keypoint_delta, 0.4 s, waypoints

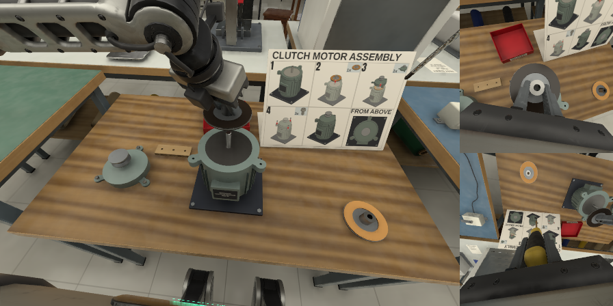R 295 14 247, 0 96 30, -96 9 -26, 29. L -7 232 313, 26 86 43, 85 0 -53, 26. Base. Head 6 51. Camera 487, 0 78 63, 100 0 0

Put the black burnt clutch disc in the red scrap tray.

R500500500473502492527497507 L499516640478498520491498501 B500500500
